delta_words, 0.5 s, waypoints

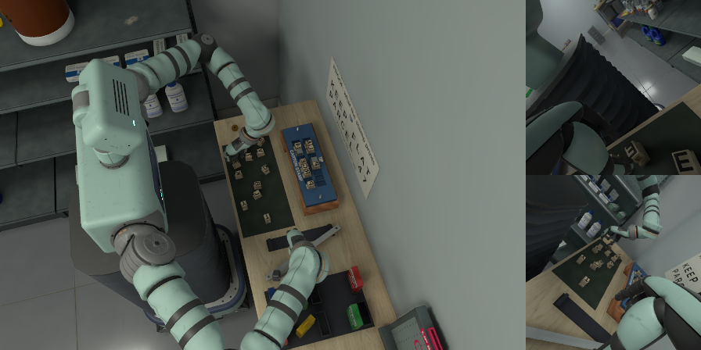R 36 1143 356, 0 100 0, -16 0 99, 60, tips 13 -11 103, 13 88 104, 5 36 63. L -145 1266 713, 1 100 -1, 89 0 46, 16, tips 13 -19 105, 13 -60 105, 5 -36 62. Base. Camera 1321, -4 89 45, 100 4 0

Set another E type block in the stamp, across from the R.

R right 0 tipaway 0 open 1t500500500i501501500m500500500 L left 3 down 3 cw 2 close 1t500500500i501500501m500500500 B500500500
